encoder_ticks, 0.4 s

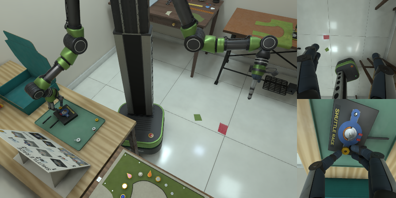R joints 36 8 63 -14 -109 -22, 338 -441 63, 0 0 -100, 97 -26 0, 22, tips 0 -20 146, 12 19 147, -12 19 147. L joints 80 20 81 42 -102 79, 247 722 266, 7 15 -99, 89 -45 0, 126, tips 0 75 145, 12 -74 147, -12 -74 147. Torso joints 836. Base. Camera 1026 268 1022, -64 -10 -76, -13 99 -3
2462,2141,2767,1885,812,1801,22,0,-20,146,12,19,147,-12,19,147,2961,2275,2972,2523,886,2942,126,0,75,145,12,-74,147,-12,-74,147,836,0,0,2048

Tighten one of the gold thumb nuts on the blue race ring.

2377,2042,2887,1612,1054,1290,22,0,-19,146,12,20,147,-12,19,147,2961,2275,2972,2523,886,2942,126,0,75,145,12,-74,147,-12,-74,147,836,0,0,2048
